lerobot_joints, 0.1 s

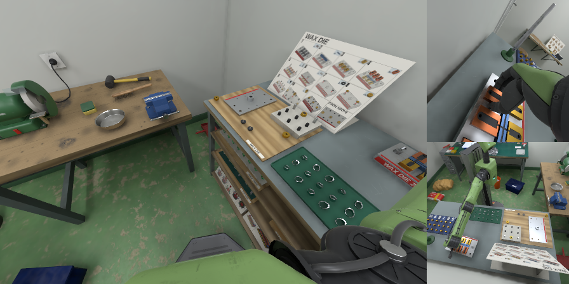R joints 52 74 26 -108 94, 183 -790 44, 0 2 -100, -97 -24 -1, 30, tips 15 23 124, 24 68 125, 6 68 125, -10 44 56. Torso joints 552. Base. Camera 126 -12 452, 63 -10 -77, -15 -99 0
{"j1.pos": 52.0, "j2.pos": 73.9, "j3.pos": 25.8, "j4.pos": -108.1, "j5.pos": 94.3, "grip.pos": 32, "thumb_x.pos": 14.7, "thumb_y.pos": 22.9, "thumb_z.pos": 124.2, "index_x.pos": 24.1, "index_y.pos": 68.1, "index_z.pos": 124.9, "middle_x.pos": 6.3, "middle_y.pos": 68.5, "middle_z.pos": 125.2, "ring_x.pos": -10.0, "ring_y.pos": 43.5, "ring_z.pos": 55.9, "t1.pos": 551.8, "forward.pos": 0.0, "left.pos": 0.0, "turn_left.pos": 0.0}

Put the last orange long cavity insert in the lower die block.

{"j1.pos": 52.1, "j2.pos": 74.0, "j3.pos": 25.7, "j4.pos": -108.0, "j5.pos": 94.2, "grip.pos": 36, "thumb_x.pos": 14.7, "thumb_y.pos": 19.9, "thumb_z.pos": 124.2, "index_x.pos": 24.1, "index_y.pos": 71.1, "index_z.pos": 124.9, "middle_x.pos": 6.3, "middle_y.pos": 71.5, "middle_z.pos": 125.2, "ring_x.pos": -10.0, "ring_y.pos": 43.6, "ring_z.pos": 56.0, "t1.pos": 551.8, "forward.pos": -0.2, "left.pos": 0.0, "turn_left.pos": 0.0}
